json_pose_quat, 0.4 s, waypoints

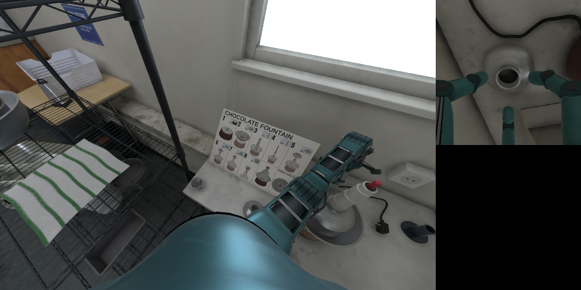R 426 -520 89, 0 0 -100, -27 96 0, 66, tips 0 -41 152, 36 21 152, -36 21 153. Base. Head 0 51. Camera 106 0 688, 63 0 -78, 0 -100 0
{"arm": {"position": [0.426, -0.520, 0.089], "rotation": [0.001, 0.139, -0.990, 0.000], "gripper": 0.066, "thumb": [0.000, -0.041, 0.152], "index": [0.036, 0.021, 0.152], "middle": [-0.036, 0.021, 0.153]}, "base": [0.000, 0.000, 0.000], "head": [-0.001, 0.892]}

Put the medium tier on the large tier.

{"arm": {"position": [0.430, -0.517, 0.045], "rotation": [0.000, 0.139, -0.990, -0.002], "thumb": [0.000, -0.042, 0.152], "index": [0.036, 0.021, 0.153]}}
